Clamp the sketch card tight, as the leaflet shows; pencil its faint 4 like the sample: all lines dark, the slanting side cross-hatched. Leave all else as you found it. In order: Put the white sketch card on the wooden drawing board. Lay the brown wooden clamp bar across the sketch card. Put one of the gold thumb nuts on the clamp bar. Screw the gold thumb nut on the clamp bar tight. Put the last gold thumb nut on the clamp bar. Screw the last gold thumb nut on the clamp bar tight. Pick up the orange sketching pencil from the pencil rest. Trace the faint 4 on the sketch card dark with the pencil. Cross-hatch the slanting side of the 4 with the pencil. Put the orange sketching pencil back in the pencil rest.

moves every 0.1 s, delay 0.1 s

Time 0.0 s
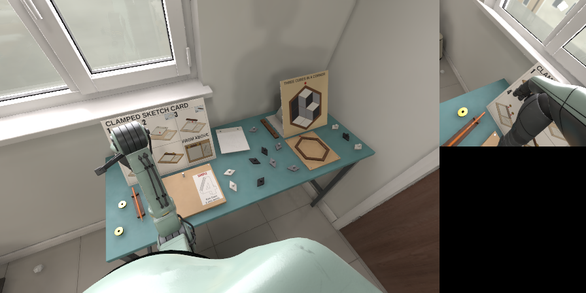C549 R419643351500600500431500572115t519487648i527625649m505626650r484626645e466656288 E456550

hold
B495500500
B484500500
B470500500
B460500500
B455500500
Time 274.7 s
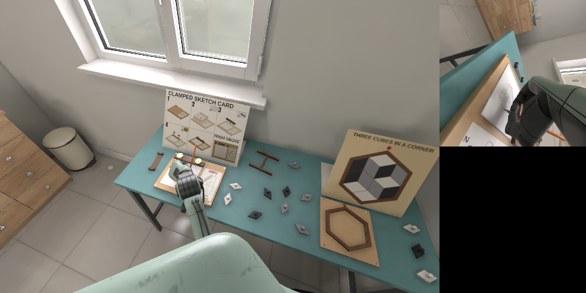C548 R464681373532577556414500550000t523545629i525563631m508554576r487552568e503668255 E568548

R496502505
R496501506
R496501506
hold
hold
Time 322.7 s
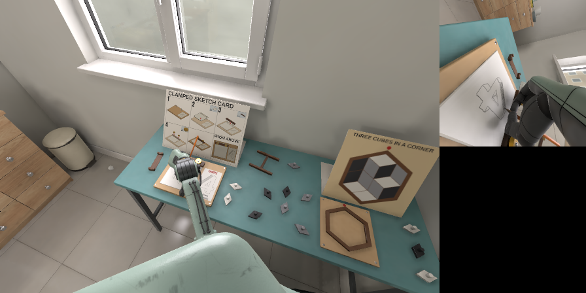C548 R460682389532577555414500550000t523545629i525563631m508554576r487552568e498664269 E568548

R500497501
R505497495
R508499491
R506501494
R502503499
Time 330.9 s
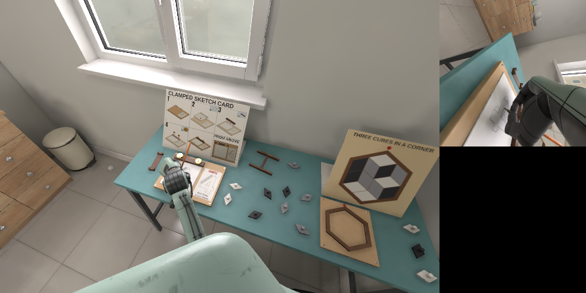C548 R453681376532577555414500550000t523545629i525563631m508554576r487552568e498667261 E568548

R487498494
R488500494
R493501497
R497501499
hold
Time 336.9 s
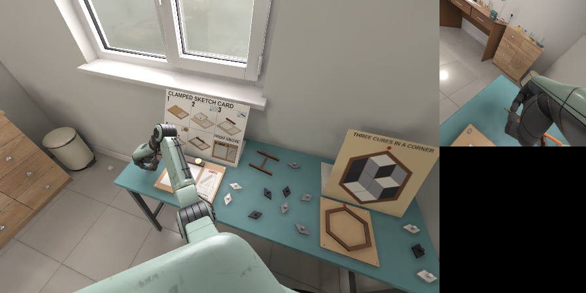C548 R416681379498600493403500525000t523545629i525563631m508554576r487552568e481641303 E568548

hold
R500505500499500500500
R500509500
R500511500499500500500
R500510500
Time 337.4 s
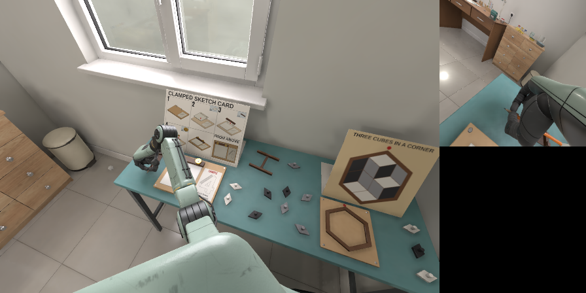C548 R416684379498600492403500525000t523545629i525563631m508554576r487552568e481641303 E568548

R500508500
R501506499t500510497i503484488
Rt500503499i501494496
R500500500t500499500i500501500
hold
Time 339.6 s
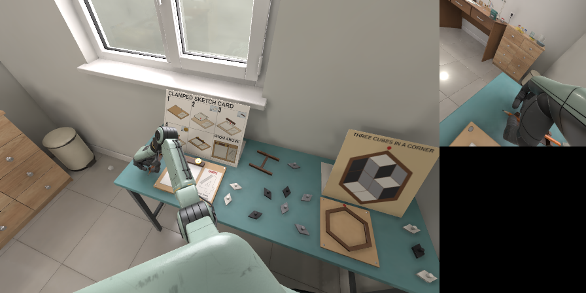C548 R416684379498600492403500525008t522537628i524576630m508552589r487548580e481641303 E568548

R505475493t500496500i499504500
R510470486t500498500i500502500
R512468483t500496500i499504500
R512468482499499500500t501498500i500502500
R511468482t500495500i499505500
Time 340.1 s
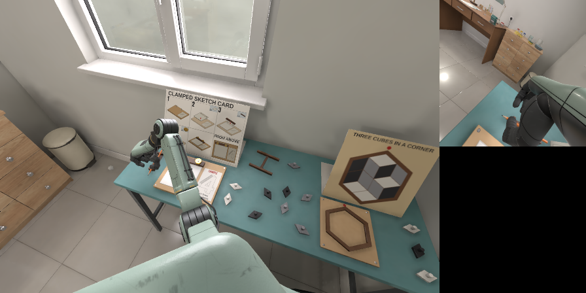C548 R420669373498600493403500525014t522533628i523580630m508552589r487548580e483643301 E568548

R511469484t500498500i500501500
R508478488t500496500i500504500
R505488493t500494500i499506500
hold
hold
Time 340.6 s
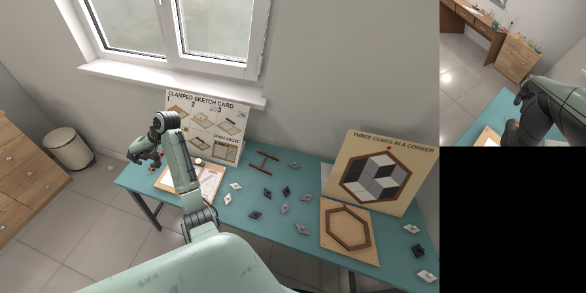C548 R424657367498600492403500524024t522526628i522587630m508552589r487548580e484644300 E568548

hold
hold
hold
hold
hold
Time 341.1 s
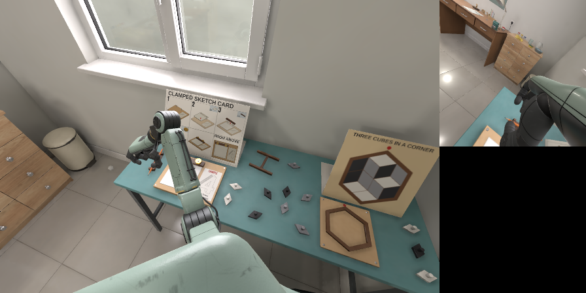C548 R424657367498600492403500524027t522524628i522589631m508552589r487548580e484644301 E568548

hold
hold
hold
hold
hold
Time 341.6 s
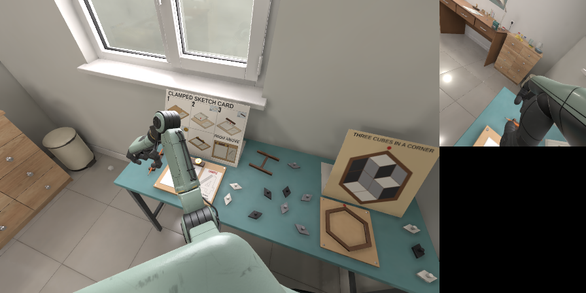C548 R424657367498600492403500524027t522524628i522589631m508552589r487548580e484644301 E568548

done
